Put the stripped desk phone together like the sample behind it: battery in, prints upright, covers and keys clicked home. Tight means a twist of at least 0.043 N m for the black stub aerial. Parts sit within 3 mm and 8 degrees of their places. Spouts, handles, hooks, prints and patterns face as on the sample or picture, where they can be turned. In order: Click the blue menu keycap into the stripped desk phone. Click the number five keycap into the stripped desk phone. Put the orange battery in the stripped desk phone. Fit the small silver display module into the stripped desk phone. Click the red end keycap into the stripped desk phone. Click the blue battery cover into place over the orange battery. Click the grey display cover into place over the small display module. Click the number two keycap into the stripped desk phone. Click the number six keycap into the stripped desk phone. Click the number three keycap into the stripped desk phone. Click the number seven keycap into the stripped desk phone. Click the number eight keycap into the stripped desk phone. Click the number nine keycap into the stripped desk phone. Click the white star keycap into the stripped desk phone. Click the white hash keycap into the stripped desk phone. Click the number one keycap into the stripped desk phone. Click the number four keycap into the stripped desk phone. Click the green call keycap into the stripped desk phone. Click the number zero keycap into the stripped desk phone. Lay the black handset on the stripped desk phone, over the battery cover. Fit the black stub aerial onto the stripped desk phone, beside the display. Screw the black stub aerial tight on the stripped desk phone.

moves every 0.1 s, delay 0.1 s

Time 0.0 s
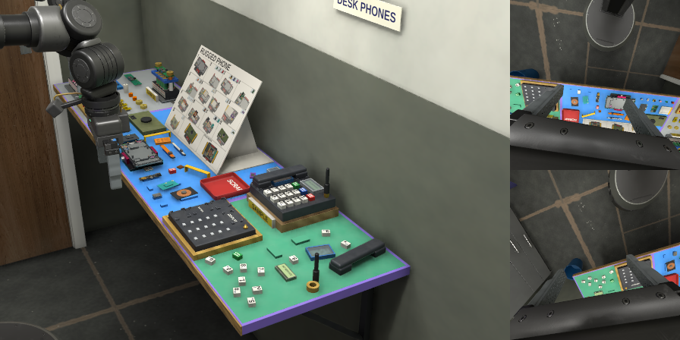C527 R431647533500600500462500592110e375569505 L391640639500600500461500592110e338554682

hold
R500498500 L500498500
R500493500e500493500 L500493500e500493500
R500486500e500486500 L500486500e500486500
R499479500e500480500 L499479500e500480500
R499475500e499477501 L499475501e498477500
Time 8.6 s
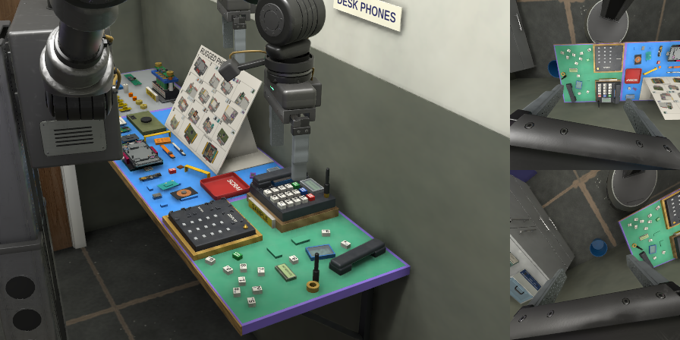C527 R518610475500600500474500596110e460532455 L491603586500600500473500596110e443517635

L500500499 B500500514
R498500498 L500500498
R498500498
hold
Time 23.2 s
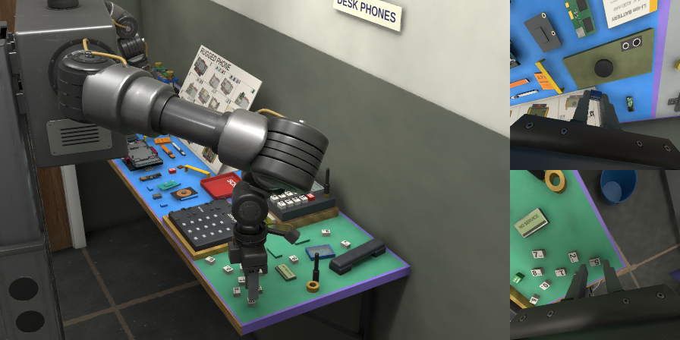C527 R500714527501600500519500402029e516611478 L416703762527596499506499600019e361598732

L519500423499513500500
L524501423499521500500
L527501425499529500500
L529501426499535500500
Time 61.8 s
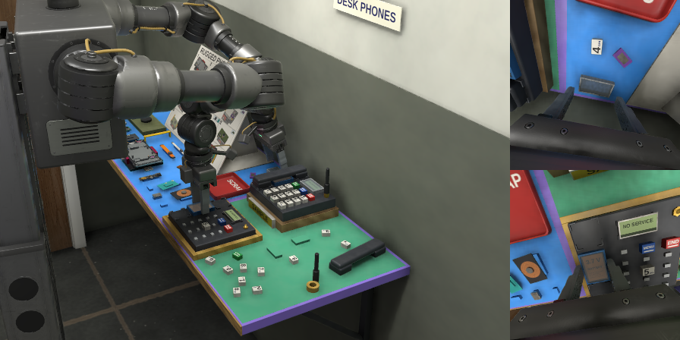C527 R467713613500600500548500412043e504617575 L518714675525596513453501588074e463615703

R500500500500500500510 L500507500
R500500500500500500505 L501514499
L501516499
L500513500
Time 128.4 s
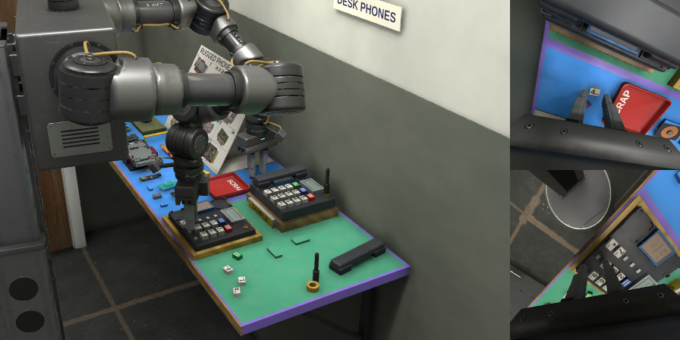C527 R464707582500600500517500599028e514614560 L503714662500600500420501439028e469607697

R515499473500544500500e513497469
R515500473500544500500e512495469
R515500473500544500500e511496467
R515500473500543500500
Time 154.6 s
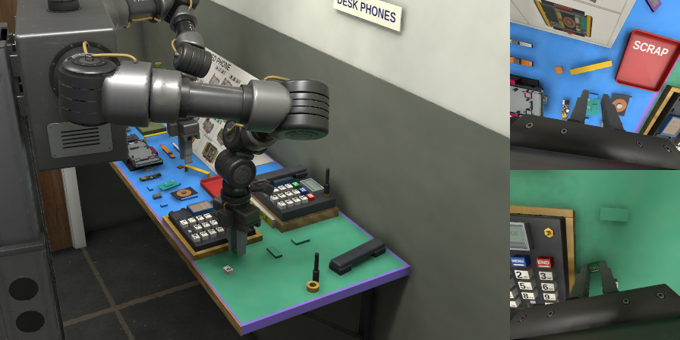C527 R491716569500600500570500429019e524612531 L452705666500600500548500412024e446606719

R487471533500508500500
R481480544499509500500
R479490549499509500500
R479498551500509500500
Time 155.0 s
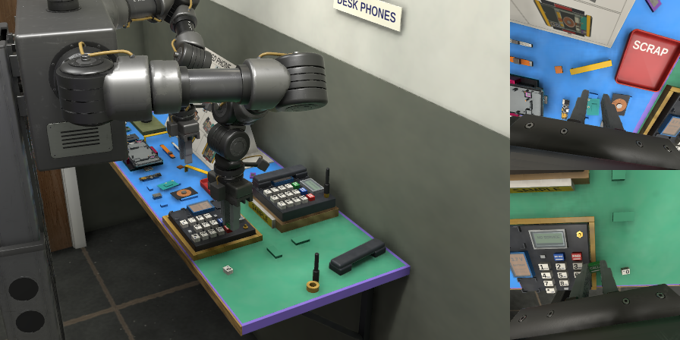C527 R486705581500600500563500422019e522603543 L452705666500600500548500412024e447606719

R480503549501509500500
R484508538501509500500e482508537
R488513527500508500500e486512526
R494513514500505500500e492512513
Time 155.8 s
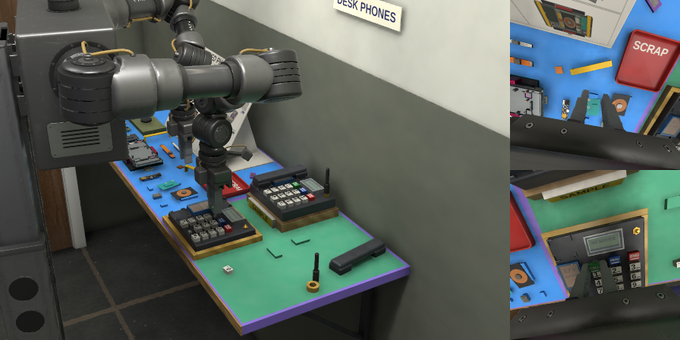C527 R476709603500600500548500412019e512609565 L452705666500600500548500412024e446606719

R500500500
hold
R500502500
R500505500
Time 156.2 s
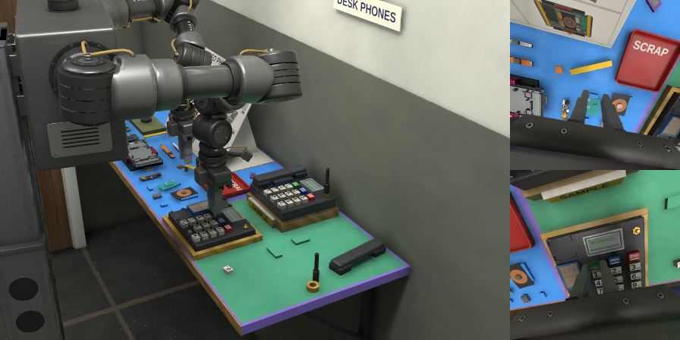C527 R476710603500600500548500412019e512609565 L452705666500600500548500412024e446606719

R500507500
R500507500
R500507499
R500507499
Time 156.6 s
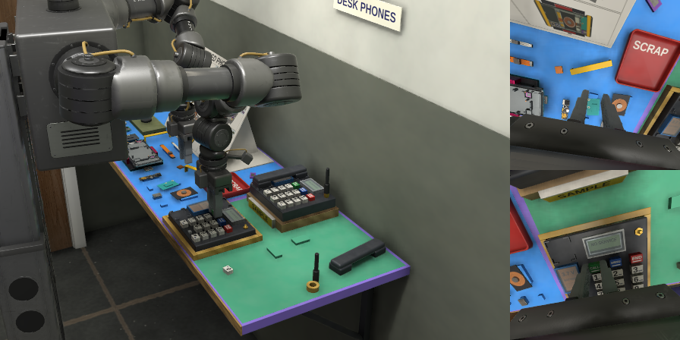C527 R476712604500600500548500412019e512611565 L452705666500600500548500412024e446606719

R500508499
R500511500
R500511501
hold
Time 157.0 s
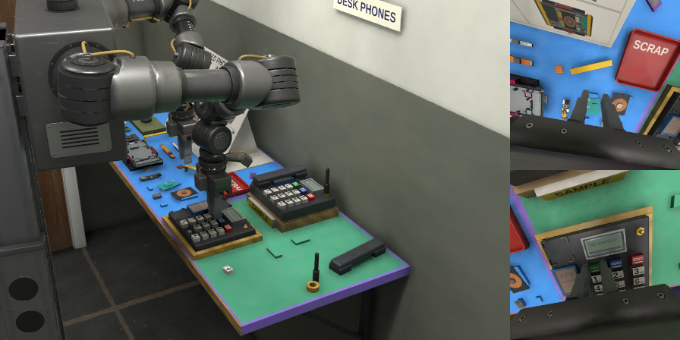C527 R476713603500600500548500412019e512612565 L452705666501600500548500412024e446606719

R500507501
R500503501
R500501501
hold
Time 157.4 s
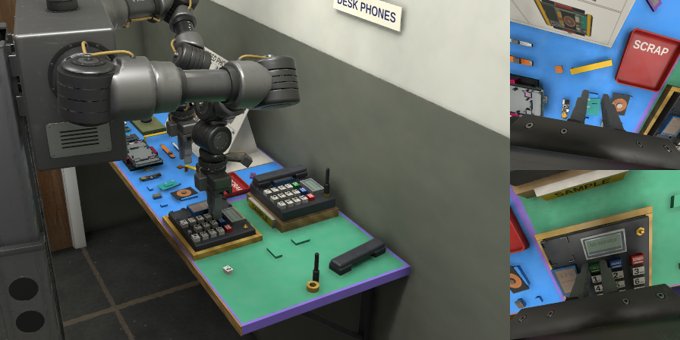C527 R476713603500600500548500412019e512613565 L452705666500600500548500412024e446606719

hold
R500500500500500500500
hold
hold
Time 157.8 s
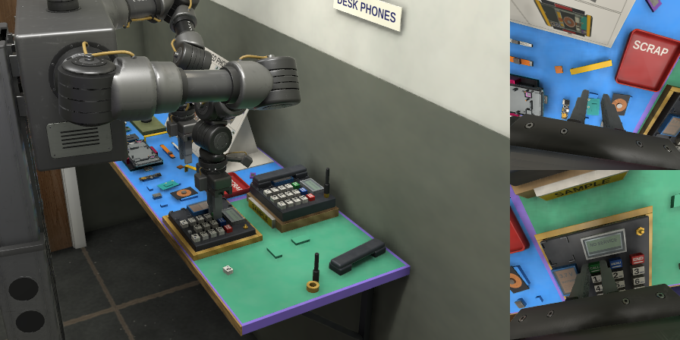C527 R476713603500600500548500412019e512613565 L452705666500600500548500412024e446606719

hold
R500500500500500500510
R500500500500500500505
hold
hold
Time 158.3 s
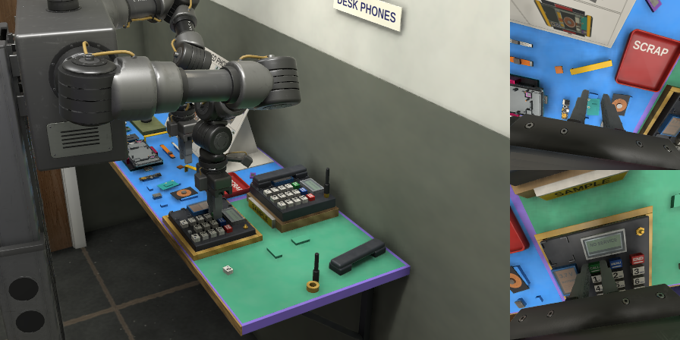C527 R476713603500600500548500412022e512613565 L452705666500600500548500412024e446606719

hold
R500495500
R500489500500501500500
R501487497500508500500
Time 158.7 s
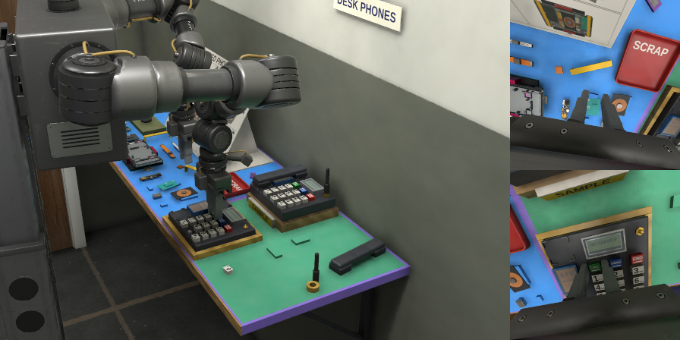C527 R476712603500600500548500412024e512612565 L452705666500600500548500412024e446606719

R501488492500516500504
R503491484500528500500
R505494476500537500500
R505497472500543500500
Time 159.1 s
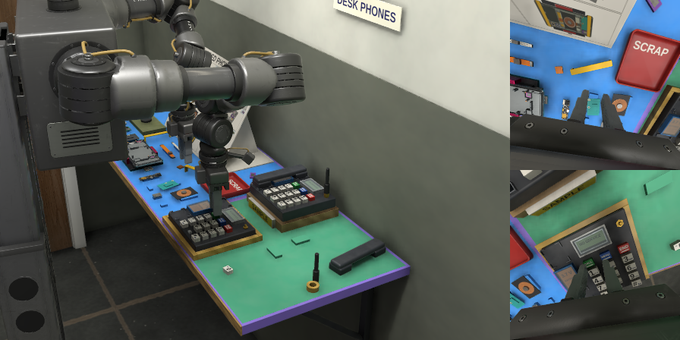C527 R477708599500600500521500402028e514610562 L452705666500600500548500412024e446606719

R505499472500545500500e511504474
R505500472500545500500e509502476
R505500472500544500500
R505499472500544500500
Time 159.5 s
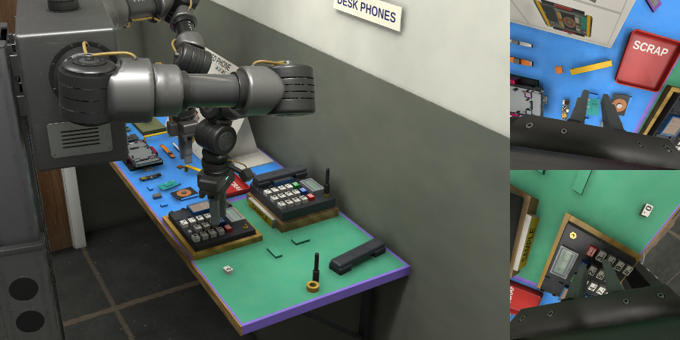C527 R480707586500600500453500412028e520612549 L452705666500600500548500412024e446606719

R505500472500544500500
R506500472500545500500
R505501472500545500500
R505501472500544500500e505502472
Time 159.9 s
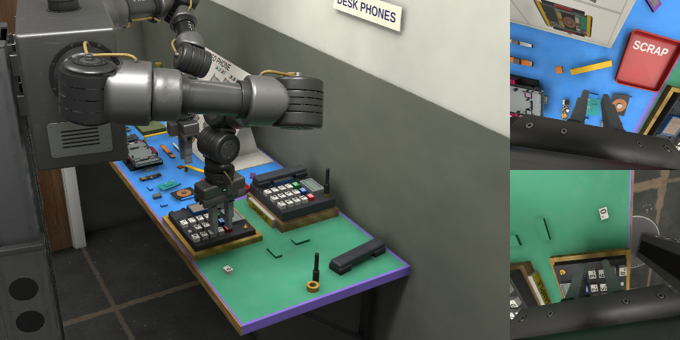C527 R482707576500600500414500450028e522613540 L452705666500600500548500412024e446606719

R505502472500545500500e504501472
R505502473500545500500e504501471
R505503473500545500500
R505506473500544501500
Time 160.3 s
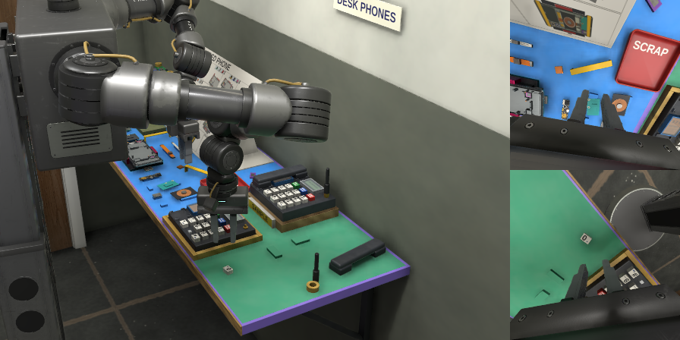C527 R484708565501600500401501510028e524614528 L452705666500600500548500412024e446606719

R505509474500544500500
R503512481500541500500
R501513489500536500500
R501511496500526500500
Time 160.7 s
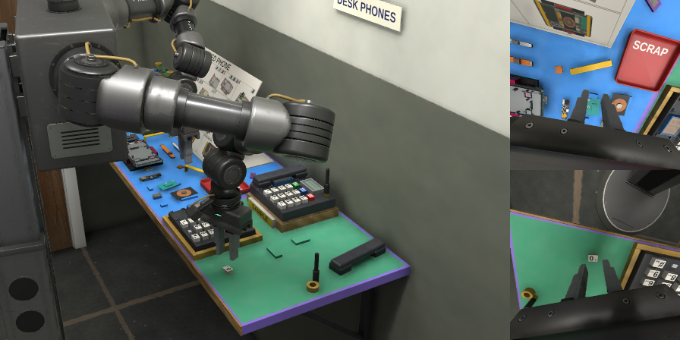C527 R486712556500600500423500564028e524618516 L452705666500600500548500412024e446606719

R500507500500516500500e499504499
R500504501e500500502
R500501500500502500500
hold
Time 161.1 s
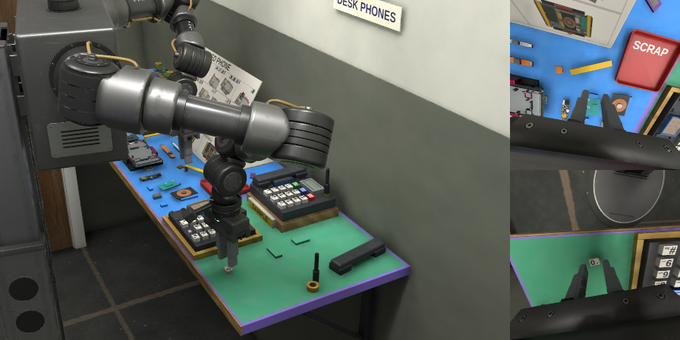C527 R486715555500600500438500579028e523620514 L452705666500600500548500412024e446606719

hold
hold
R500507500
R500513500
R500515499
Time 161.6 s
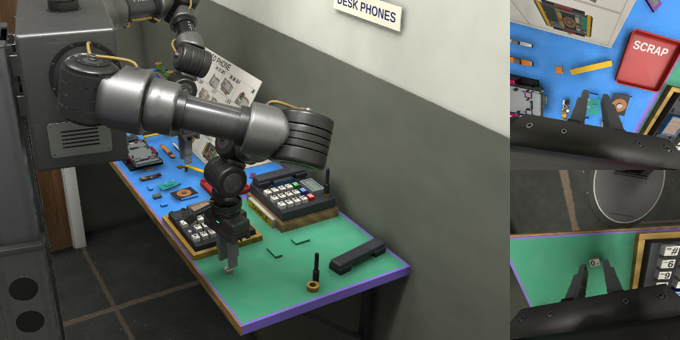C527 R486717555500600500438500579028e523622514 L452705666500600500548500412024e446606719

R500513499
R500508500
R499504500500500500472
hold
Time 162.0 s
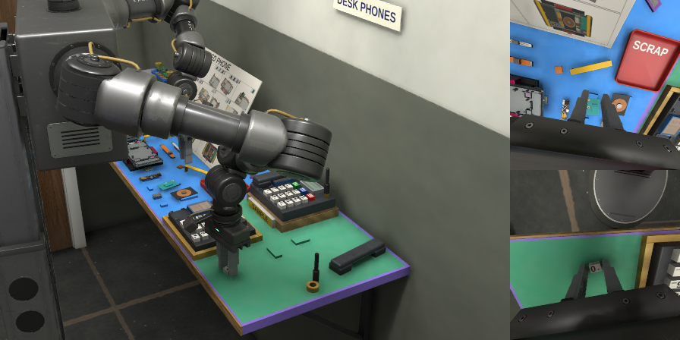C527 R486721555500600500438500579028e522625513 L452705666500600500548500412024e446606719

R500501500
hold
R500499500
R500495500
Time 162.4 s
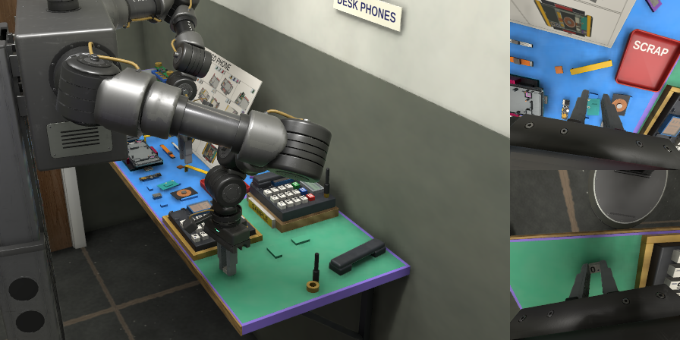C527 R486721555500600500438500579019e522625513 L452705666500600500548500412024e446606719

R500489500500498500500
R500485500500491500500
R499483501500482500500
R498481503500470500500
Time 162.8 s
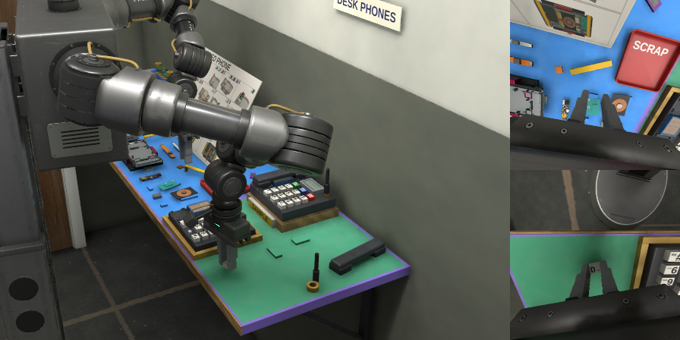C527 R486716555500600500432500573019e522623513 L452705666500600500548500412024e446606719

R495480506499461500500
R492483511499456500500e504485524
R488488516500456500500e502489529
R486492518500456500500e500493532
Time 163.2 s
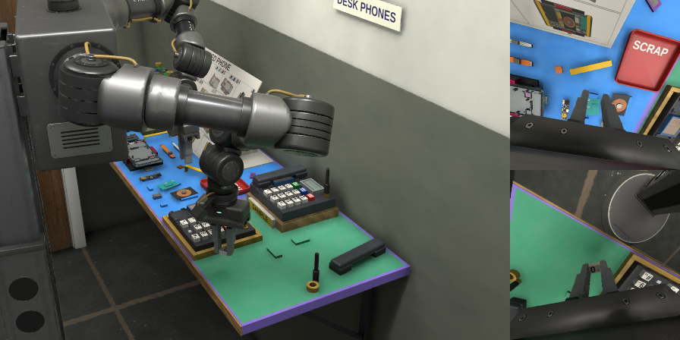C527 R484709558500600500404500527019e524617519 L452705666500600500548500412024e446606719

R485494519500456500500e498488539
R485496519500456500500e497488539
R485497519500456500500e495494535
R485498519500456500500e494499531
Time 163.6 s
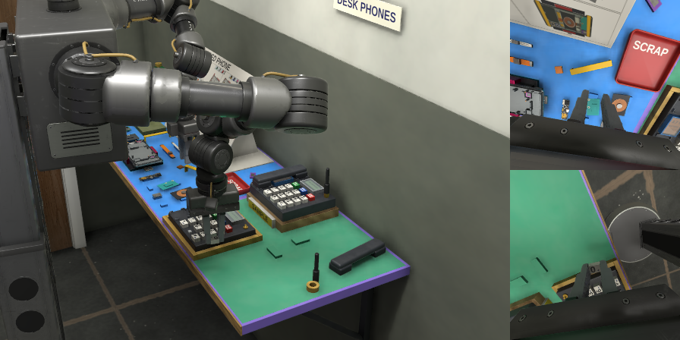C527 R477707566500600500406500465019e523612534 L452705666500600500548500412024e446606719

R485499519500456500500
R485500519500456500500
R485500519500456500500
R485500519500456500500
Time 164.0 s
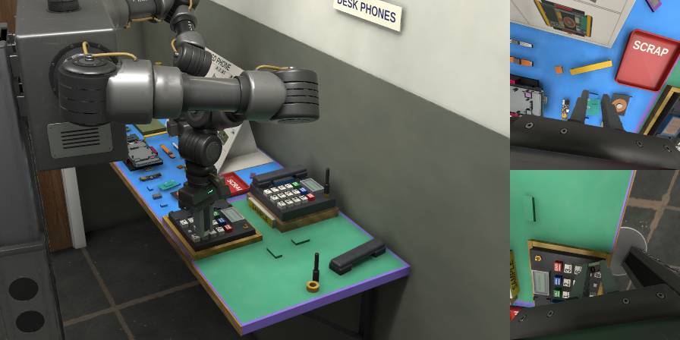C527 R471707574500600500444500417019e520613546 L452705666500600500548500412024e446606719

R485500519500456500500
R485501519500456500500e488499528
R486503518500456500500
R489505515500460500500
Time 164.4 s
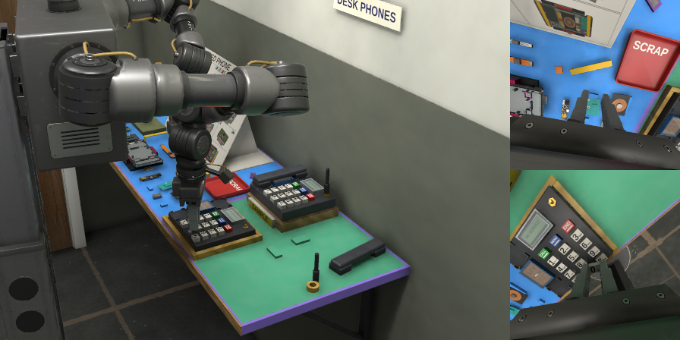C527 R465707582500600500503500400019e516613557 L452705666500600500548500412024e446606719

R491506510500465500500
R495506505500476500500
R498505501500486500500
R500502500500494500500
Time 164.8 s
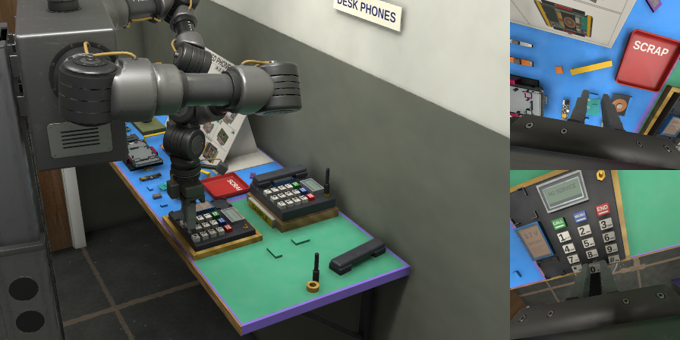C527 R462709585500600500545500411019e512615563 L452705666500600500548500412024e446606719

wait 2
R500500500
hold
R500502500
R500506499
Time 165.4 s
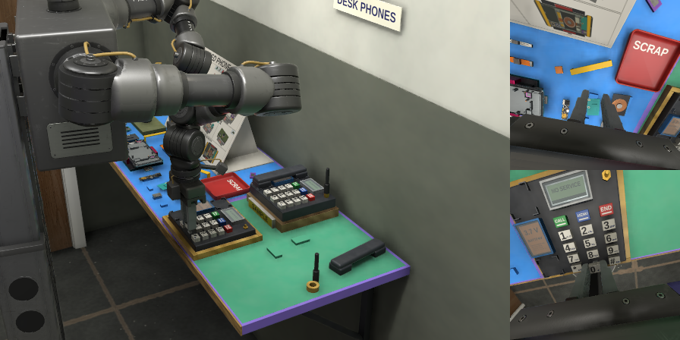C527 R462709585500600500548500412019e512615563 L452705666500600500548500412024e446606719

R500508499
R500508499
R500507500
R500507500
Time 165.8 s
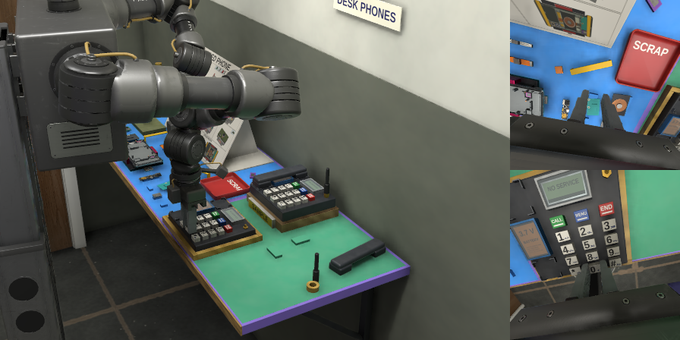C527 R462712585500600500547500412019e512618563 L452705666500600500548500412024e446606719

R500507500
R500509500
R500511500
hold
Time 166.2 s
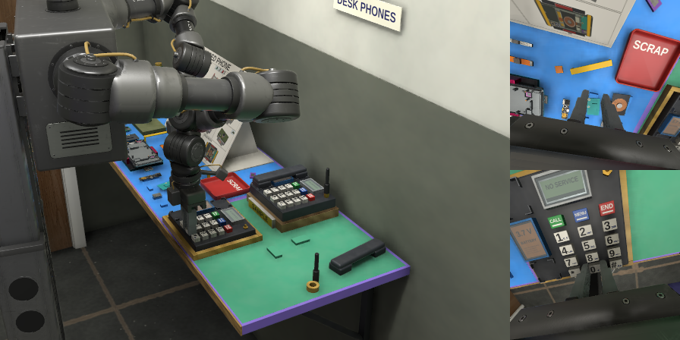C527 R462713585501600500547499412019e512619563 L452705666501600500548500412024e446606719

R500508500
R500504500
R500502500
hold
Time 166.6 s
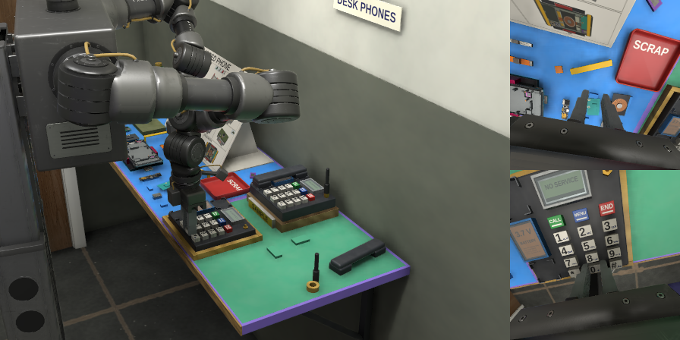C527 R462713585501600500547499412019e512619562 L452705666500600500548500412024e446607719

hold
R500500500
hold
hold
hold
